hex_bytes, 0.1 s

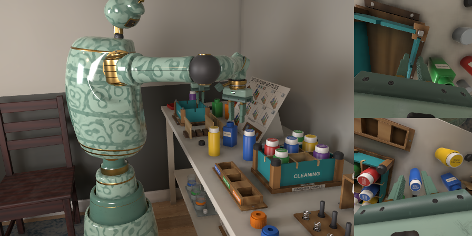R 221 333 1156, 0 100 0, -64 0 76, 40. L 131 428 1900, 0 100 0, 98 0 18, 20. Base. Camera 1325, -1 27 96, 100 4 0

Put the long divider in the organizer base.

800800800800800800A287467FB73B800800800D10800800800
